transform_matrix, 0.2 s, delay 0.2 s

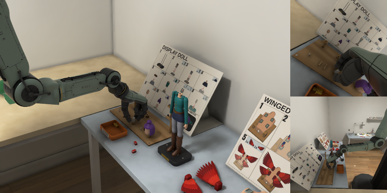R 606 130 783, 0 0 -100, 99 11 0, 21, tips 19 36 148, 30 77 150, 9 77 149, -13 48 80. Camera 33 -1038 1590, 42 77 -47, 89 -46 2
matrix: -0.111 0.994 -0.001 0.606 0.994 0.111 -0.001 0.130 0.000 -0.002 -1.000 0.783; gripper: 0.021; thumb: 0.019 0.036 0.148; index: 0.030 0.077 0.150; middle: 0.009 0.077 0.149; ring: -0.013 0.048 0.080

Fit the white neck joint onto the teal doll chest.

matrix: -0.111 0.994 -0.001 0.606 0.994 0.111 -0.001 0.130 0.000 -0.001 -1.000 0.783; gripper: 0.008; thumb: 0.020 0.041 0.148; index: 0.030 0.068 0.150; middle: 0.009 0.070 0.149
